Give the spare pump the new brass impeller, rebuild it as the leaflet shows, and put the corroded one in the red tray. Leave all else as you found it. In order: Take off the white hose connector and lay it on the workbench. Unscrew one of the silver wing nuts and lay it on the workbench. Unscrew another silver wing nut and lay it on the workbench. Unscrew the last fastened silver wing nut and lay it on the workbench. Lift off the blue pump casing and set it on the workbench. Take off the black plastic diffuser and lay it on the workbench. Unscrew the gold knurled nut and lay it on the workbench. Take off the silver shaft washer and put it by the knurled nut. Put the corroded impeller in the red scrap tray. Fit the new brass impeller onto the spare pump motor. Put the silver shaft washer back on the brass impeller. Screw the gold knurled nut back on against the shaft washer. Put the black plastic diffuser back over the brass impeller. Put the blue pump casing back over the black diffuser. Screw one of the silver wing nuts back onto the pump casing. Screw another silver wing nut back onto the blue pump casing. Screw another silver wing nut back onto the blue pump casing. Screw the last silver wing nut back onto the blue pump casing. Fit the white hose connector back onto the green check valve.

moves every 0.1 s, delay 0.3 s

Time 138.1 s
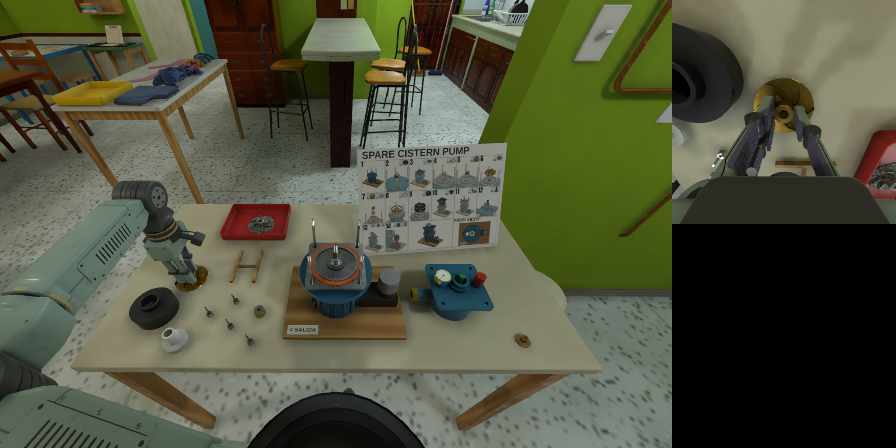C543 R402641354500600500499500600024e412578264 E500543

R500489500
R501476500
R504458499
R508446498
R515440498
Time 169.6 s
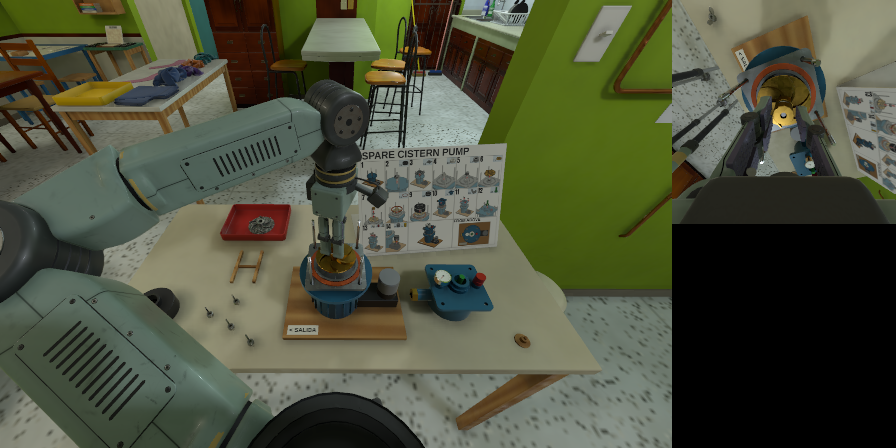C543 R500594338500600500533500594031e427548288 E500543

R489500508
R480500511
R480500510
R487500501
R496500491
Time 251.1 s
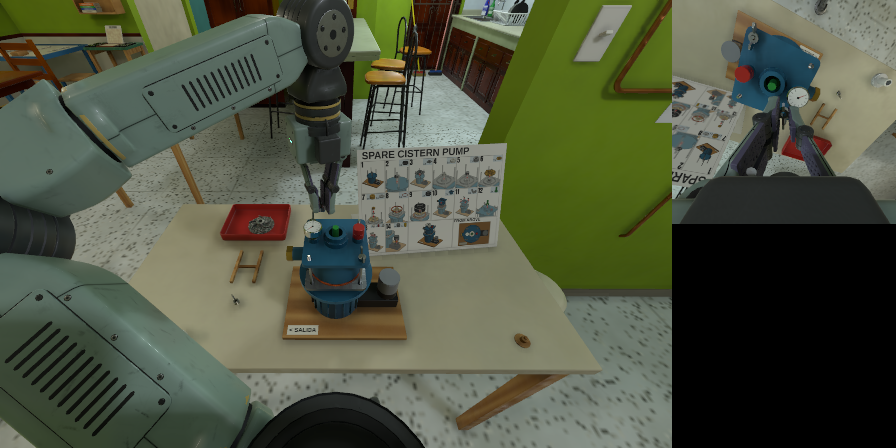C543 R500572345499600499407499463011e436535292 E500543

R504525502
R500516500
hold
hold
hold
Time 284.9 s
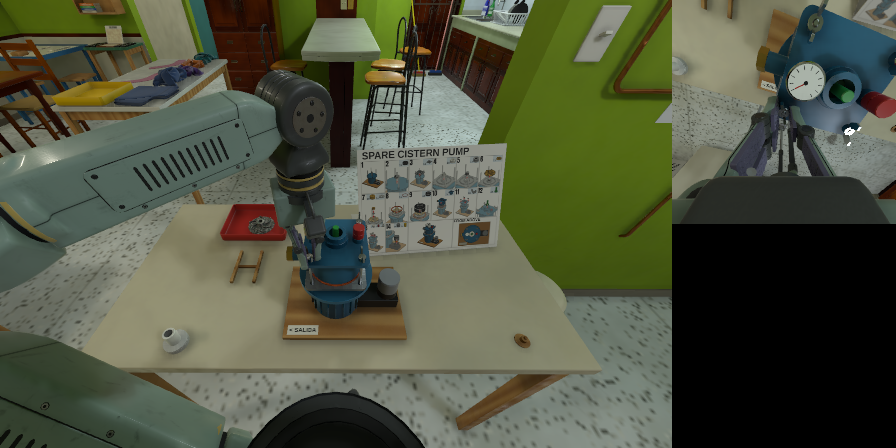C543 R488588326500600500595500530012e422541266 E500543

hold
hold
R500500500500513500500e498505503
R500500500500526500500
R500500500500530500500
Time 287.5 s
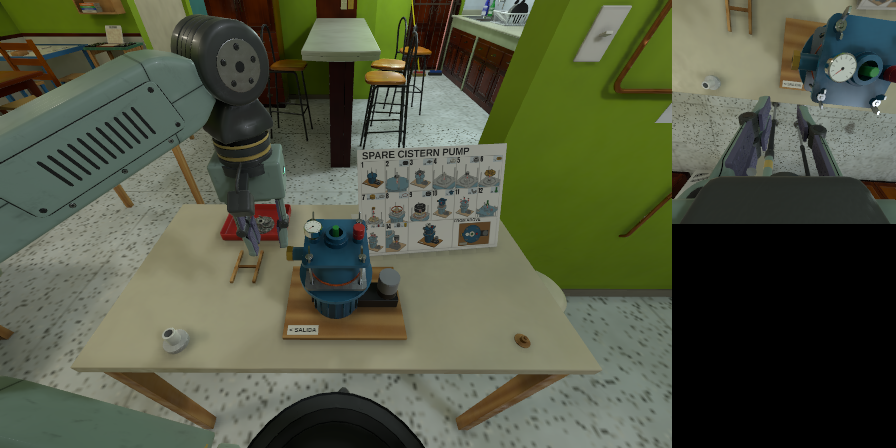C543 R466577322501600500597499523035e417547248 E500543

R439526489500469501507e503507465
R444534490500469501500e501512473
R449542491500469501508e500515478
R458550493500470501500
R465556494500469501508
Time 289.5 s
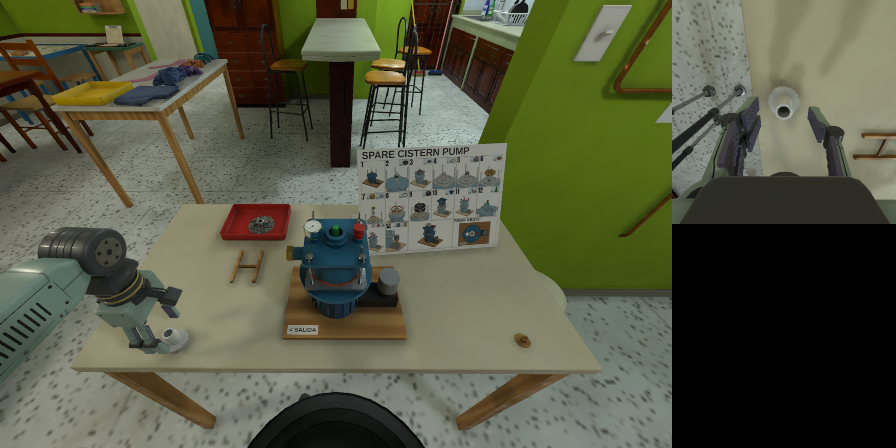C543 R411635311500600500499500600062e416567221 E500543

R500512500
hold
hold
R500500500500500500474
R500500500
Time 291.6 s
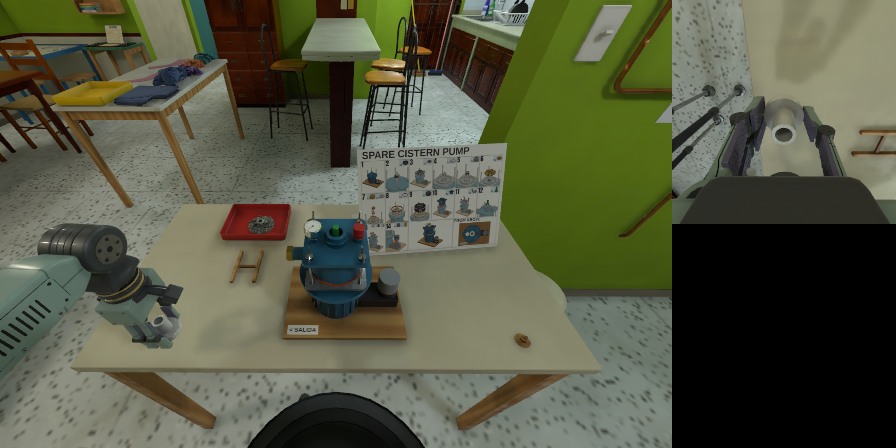C543 R413624311500600501499499600048e417560221 E500543

R539450512
R543457513e501483523
R548463514e498490528
R553469515e497494535
R556474517e498494541
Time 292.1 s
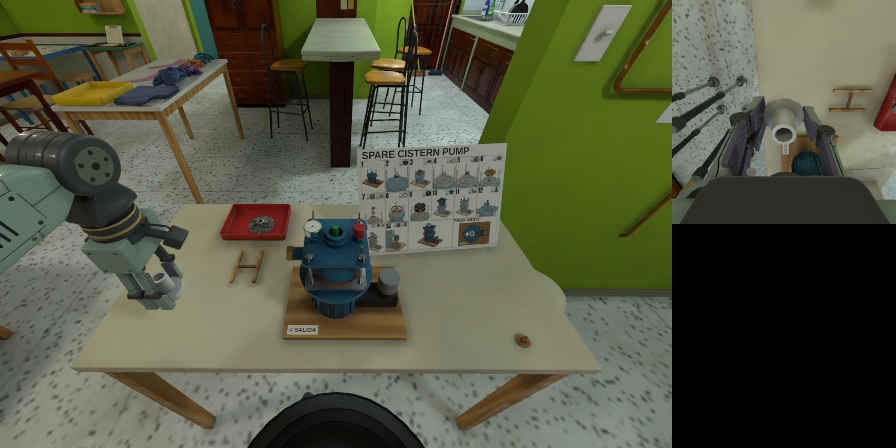C543 R430594316500600501499499600048e420545229 E500543

R558479518e500495546
R559483518e501498551
R560487518e505499556
R562491518e512491554
R561494518e516491553
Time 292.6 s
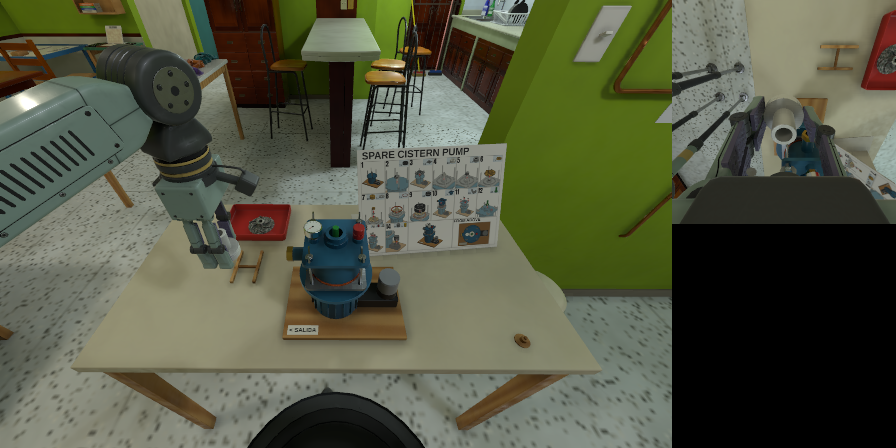C543 R459579325500600500499500600048e419542251 E500543

R559496517e519495554
R556499516
R539505512
R522508506
R509506503
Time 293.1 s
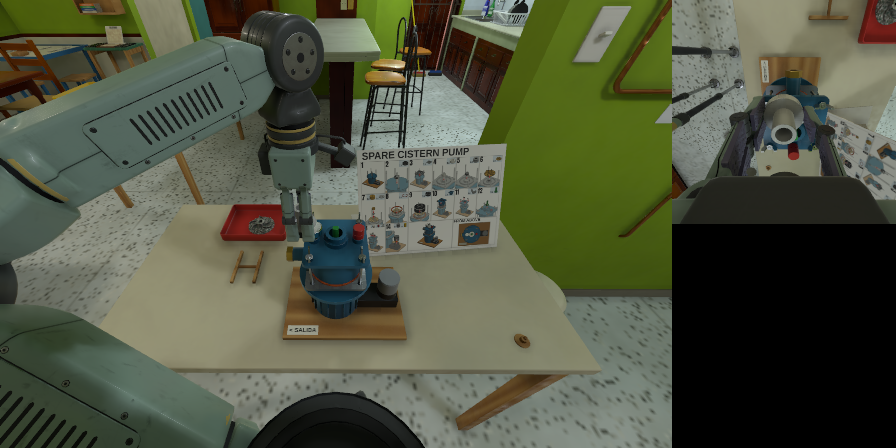C543 R492576335500600500499500600048e428538280 E500543

R502503501500500500500
hold
hold
hold
R500502501
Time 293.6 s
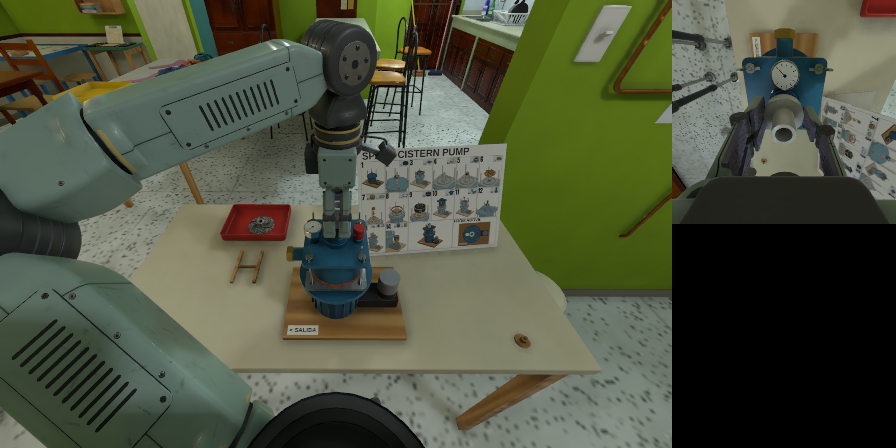C543 R501578338500600500499500600048e431537284 E500543

R500504501
R500505501
R500506500
R499506500
R498505500
R498505500
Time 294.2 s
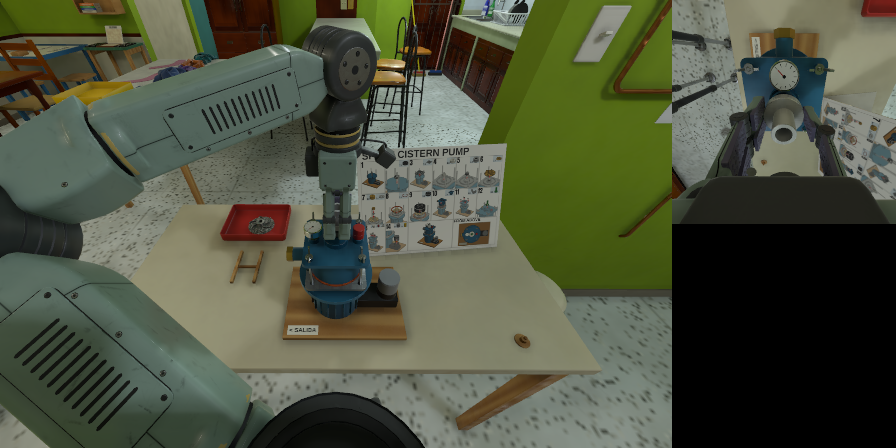C543 R501580338500600500499500600048e430538285 E500543

R499506500
R500506500
R500505500
R500505500
R500507500
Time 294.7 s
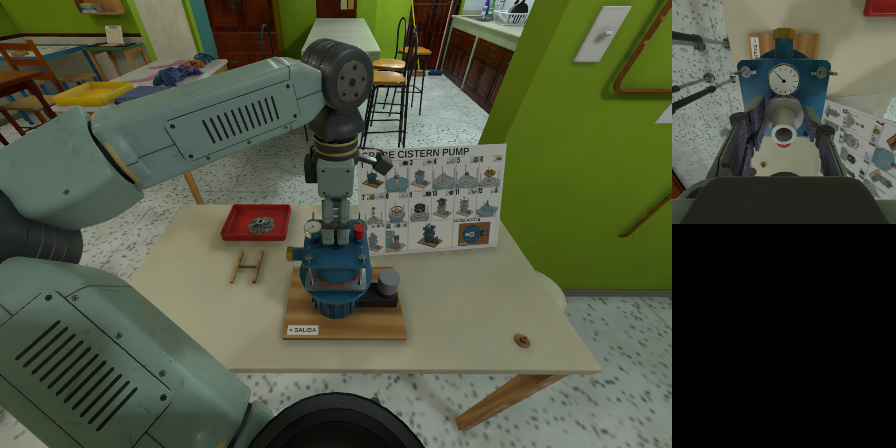C543 R500583338500600500499500600048e430539285 E500543

R500508500
R500509500
R500510500
R499509500
R499509500
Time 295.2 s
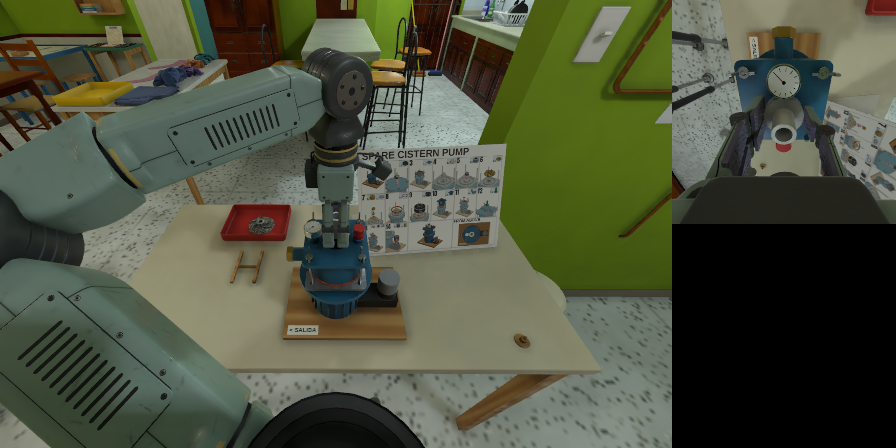C543 R500585338500600500499500600048e429540285 E500543

R500500501
R500500500
hold
hold
hold
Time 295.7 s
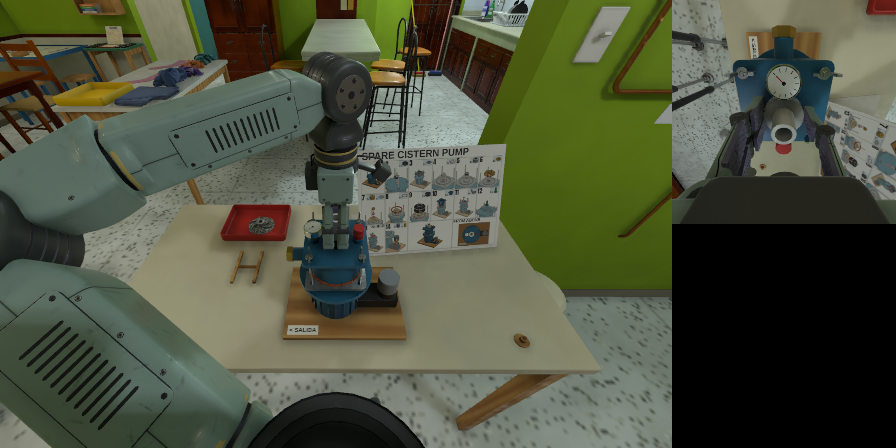C543 R500585338500600500499500600048e429540285 E500543

hold
R499498500
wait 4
R500500500
hold
hold
hold
R500500500500500500514
hold
hold
hold
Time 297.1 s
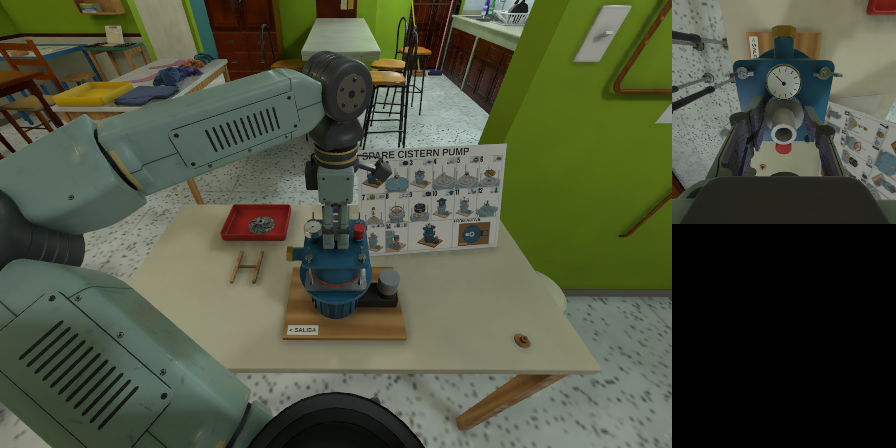C543 R500586338500600500499500600048e429540285 E500543

hold
hold
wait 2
R499489500
R499477499500500500505
R498464495
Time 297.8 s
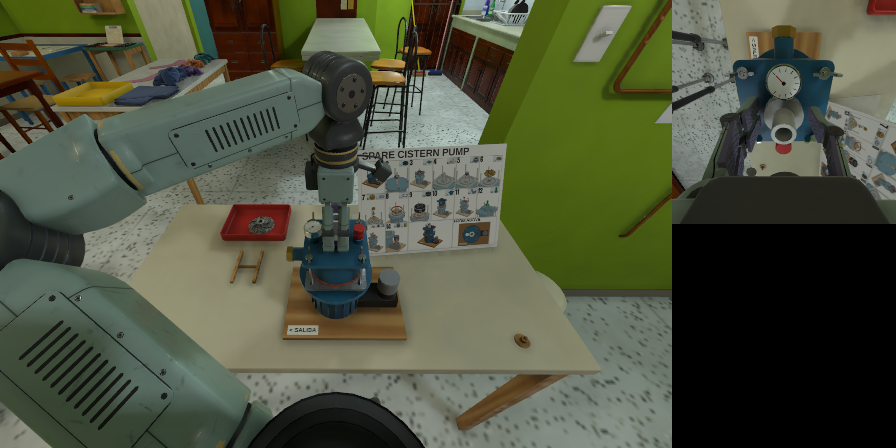C543 R500586338500600500499500600062e429540285 E500543

R494457489500500500513
R486464475
R478476460499500500524
R474487452e479513464
R473492451499500500526e479518464
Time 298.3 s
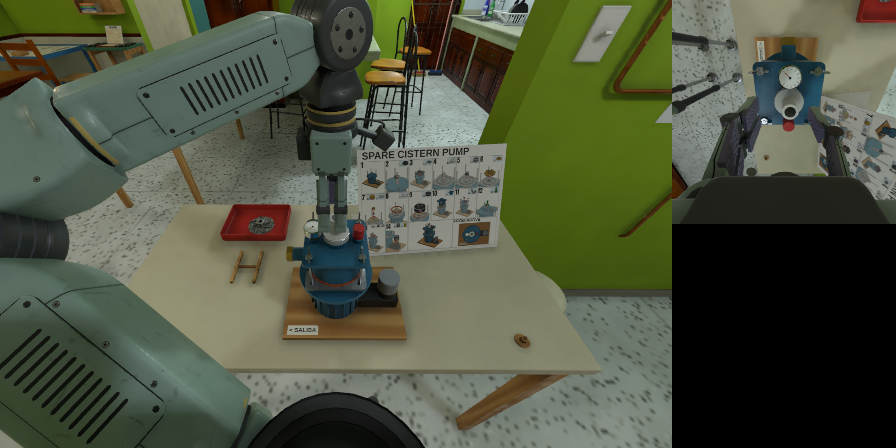C543 R497568332500600501499499600062e429535279 E500543

R480496463
R487498476
R493499488
hold
R500501499
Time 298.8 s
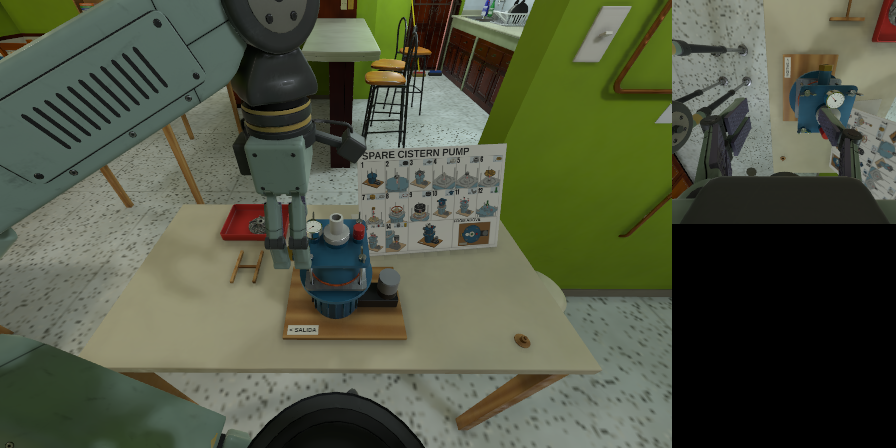C543 R486563311501600501499499600090e421541262 E500543

hold
hold
hold
hold
hold
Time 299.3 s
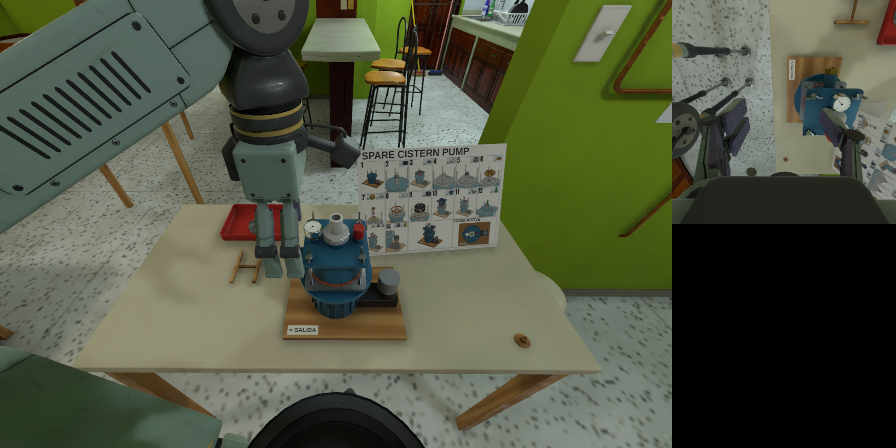C543 R485563310500600500499500600090e420542261 E500543

hold
hold
hold
hold
hold
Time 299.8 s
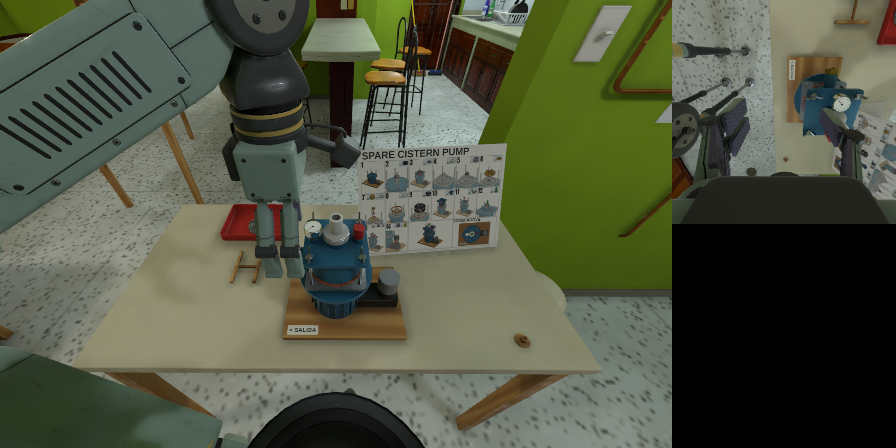C543 R485563310500600500499500600090e420542261 E500543

hold
hold
hold
hold
hold
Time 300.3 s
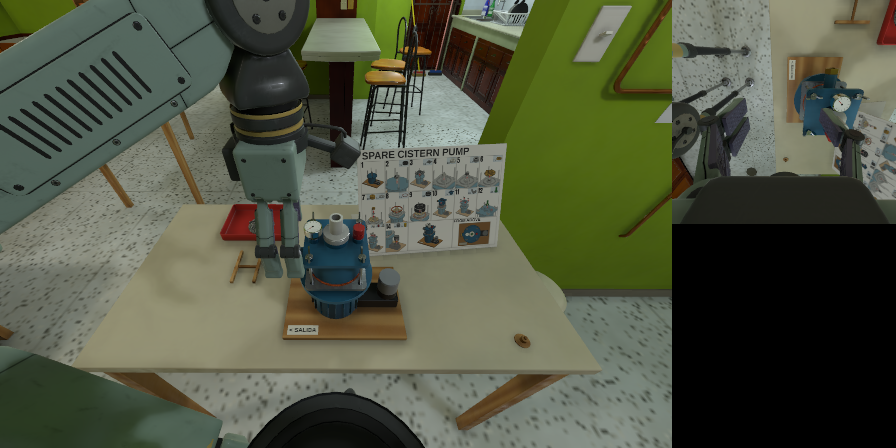C543 R485563310500600500499500600090e420542261 E500543

done
